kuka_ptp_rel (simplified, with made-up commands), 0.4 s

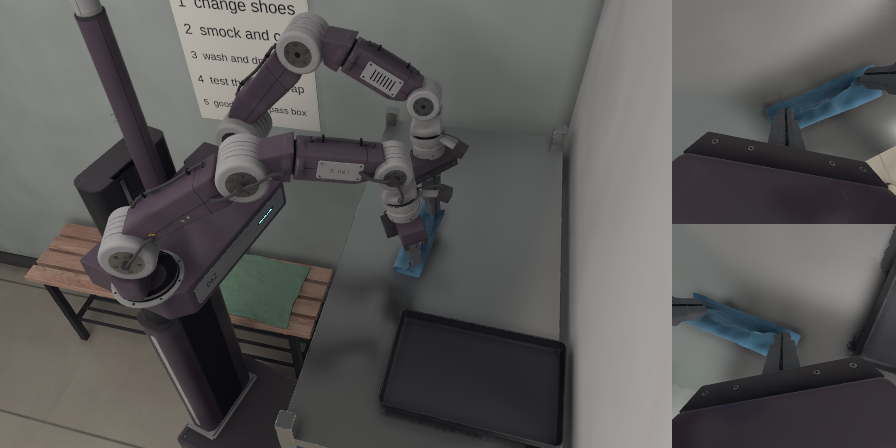R joints -31 50 53 2 67 -10, 521 101 32, 15 12 -98, 65 -76 0, 2. L joints 12 29 90 9 53 -46, 500 249 32, 16 -9 -98, -49 -87 0, 2. Torso joints 935. Camera 791 -624 946, -37 59 -72, 88 47 -6

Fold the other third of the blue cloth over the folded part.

R: PTP_REL {A1 0.38, A2 0.70, A3 -2.15, A4 0.06, A5 1.47, A6 -0.36}
R: GRIP(4.5)
L: PTP_REL {A1 0.12, A2 0.91, A3 -2.65, A4 -0.18, A5 1.74, A6 0.20}
L: GRIP(3.1)
